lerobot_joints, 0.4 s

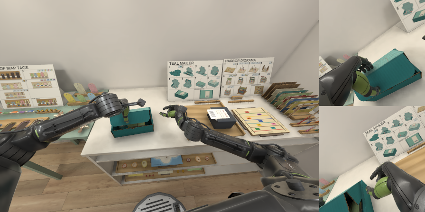R joints 27 50 -50 128 -7 -57 138, 505 -132 971, 58 70 -42, 77 -64 1, 12, tips 15 28 124, 15 66 125, 7 44 74, -10 40 66, -21 39 60. L joints 73 30 -74 114 38 -92 74, 504 65 986, 10 0 -100, -100 2 -10, 60, tips 15 -9 125, 21 -84 126, 4 -84 125, -13 -84 121, -27 -86 109. Torso joints 430. Base. Camera 104 -19 1404, 71 -16 -69, -22 -98 0
{"right_j1.pos": 26.7, "right_j2.pos": 49.8, "right_j3.pos": -49.8, "right_j4.pos": 127.7, "right_j5.pos": -6.9, "right_j6.pos": -56.8, "right_j7.pos": 138.0, "right_grip.pos": 13, "right_thumb_x.pos": 15.1, "right_thumb_y.pos": 27.7, "right_thumb_z.pos": 124.2, "right_index_x.pos": 15.3, "right_index_y.pos": 66.0, "right_index_z.pos": 125.1, "right_middle_x.pos": 6.6, "right_middle_y.pos": 43.6, "right_middle_z.pos": 73.6, "right_ring_x.pos": -9.9, "right_ring_y.pos": 40.2, "right_ring_z.pos": 65.9, "right_little_x.pos": -21.1, "right_little_y.pos": 38.9, "right_little_z.pos": 59.9, "left_j1.pos": 73.4, "left_j2.pos": 30.4, "left_j3.pos": -74.1, "left_j4.pos": 114.0, "left_j5.pos": 37.9, "left_j6.pos": -92.0, "left_j7.pos": 74.0, "left_grip.pos": 62, "left_thumb_x.pos": 15.0, "left_thumb_y.pos": -9.4, "left_thumb_z.pos": 124.5, "left_index_x.pos": 20.7, "left_index_y.pos": -83.9, "left_index_z.pos": 125.6, "left_middle_x.pos": 4.1, "left_middle_y.pos": -84.1, "left_middle_z.pos": 125.3, "left_ring_x.pos": -12.6, "left_ring_y.pos": -84.2, "left_ring_z.pos": 121.5, "left_little_x.pos": -27.3, "left_little_y.pos": -86.1, "left_little_z.pos": 109.4, "t1.pos": 430.3, "forward.pos": 0.0, "left.pos": 0.0, "turn_left.pos": 0.0}

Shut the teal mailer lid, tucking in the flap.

{"right_j1.pos": 35.1, "right_j2.pos": 56.5, "right_j3.pos": -51.5, "right_j4.pos": 124.9, "right_j5.pos": 11.1, "right_j6.pos": -48.1, "right_j7.pos": 128.0, "right_grip.pos": 13, "right_thumb_x.pos": 15.1, "right_thumb_y.pos": 27.5, "right_thumb_z.pos": 124.2, "right_index_x.pos": 14.8, "right_index_y.pos": 65.4, "right_index_z.pos": 124.8, "right_middle_x.pos": 6.6, "right_middle_y.pos": 44.0, "right_middle_z.pos": 72.9, "right_ring_x.pos": -9.9, "right_ring_y.pos": 40.2, "right_ring_z.pos": 65.9, "right_little_x.pos": -21.6, "right_little_y.pos": 38.8, "right_little_z.pos": 59.9, "left_j1.pos": 72.7, "left_j2.pos": 30.9, "left_j3.pos": -75.0, "left_j4.pos": 115.5, "left_j5.pos": 34.6, "left_j6.pos": -91.4, "left_j7.pos": 75.2, "left_grip.pos": 55, "left_thumb_x.pos": 14.9, "left_thumb_y.pos": -15.4, "left_thumb_z.pos": 124.5, "left_index_x.pos": 20.7, "left_index_y.pos": -80.9, "left_index_z.pos": 125.6, "left_middle_x.pos": 4.1, "left_middle_y.pos": -82.1, "left_middle_z.pos": 125.3, "left_ring_x.pos": -12.6, "left_ring_y.pos": -83.2, "left_ring_z.pos": 121.5, "left_little_x.pos": -27.3, "left_little_y.pos": -85.1, "left_little_z.pos": 109.4, "t1.pos": 430.3, "forward.pos": 0.0, "left.pos": 0.0, "turn_left.pos": 0.0}
